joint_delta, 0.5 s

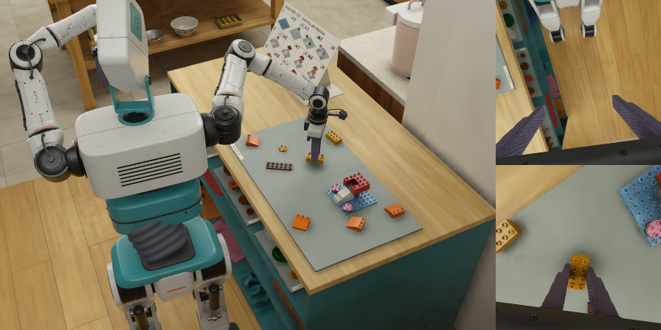R joints 101 22 112 104 86 62 2, 199 -609 843, 0 0 -100, -82 58 0, 30. L joints 128 6 -100 72 -53 97 -116, 440 -6 1171, 0 0 -100, 0 100 0, 128. Torso joints 370. Base. Camera -1179 69 2165, 71 -22 -67, -32 -95 -3

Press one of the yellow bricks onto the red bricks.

R555600391514455550196470 B500500500
